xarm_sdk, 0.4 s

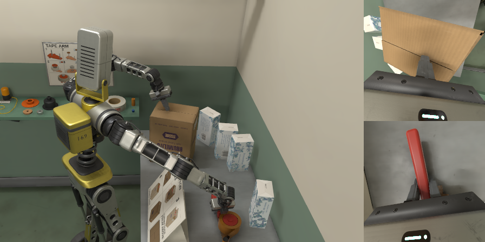R 410 -531 16, 16 30 -94, 89 -45 1, 21. L 474 -13 341, 26 -32 -91, -57 70 -42, 0. Base. Camera -600 -1294 1400, 56 61 -56, 76 -65 7
right.set_servo_cartesian([410.2, -530.6, 16.4, 179.7, -20.0, 63.1])
right.set_gripper_position(166)
left.set_servo_cartesian([473.5, -13.0, 341.5, -155.3, 0.1, -140.8])
left.set_gripper_position(0)
base.move(0.0, 0.0, 0.0)

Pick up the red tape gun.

right.set_servo_cartesian([411.8, -531.9, 31.9, 179.7, -20.0, 63.2])
right.set_gripper_position(0)
left.set_servo_cartesian([474.8, -13.0, 333.7, -155.9, 0.0, -140.8])
base.move(-0.2, 0.0, 0.0)
